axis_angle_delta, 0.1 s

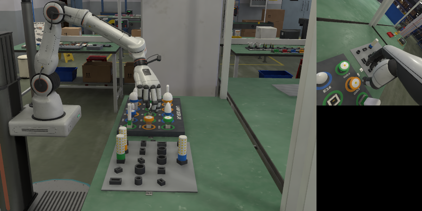R 602 -133 147, -2 1 -100, 44 -90 -2, 46, tips 21 33 177, 34 100 178, 9 100 178, -14 57 94, -30 56 84. Base. Camera 678 -1632 662, -3 95 -32, 100 3 1

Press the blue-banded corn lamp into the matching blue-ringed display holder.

position: 2.6 -4.9 0.2; rotation: -0.72 -0.68 -0.15 0.9; gripper: 4.6; thumb: 0.0 0.0 0.0; index: -0.1 0.0 0.0; middle: 0.0 0.0 0.0; ring: 0.0 0.0 0.0; little: 0.0 0.0 0.0
base: 0.0 0.0 0.0
